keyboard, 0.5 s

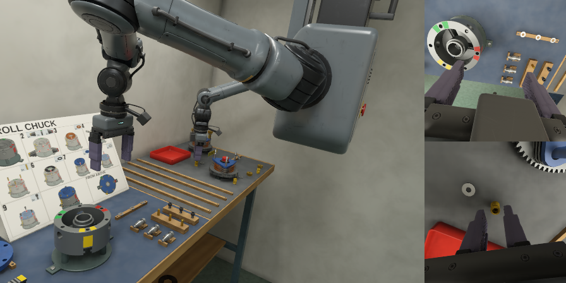R -7 475 1344, 0 100 0, 20 0 -98, 28. L -226 302 738, 0 100 0, 48 0 88, 94. Base. Camera 1376, 4 28 96, 99 -14 0

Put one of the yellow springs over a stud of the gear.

R> f19
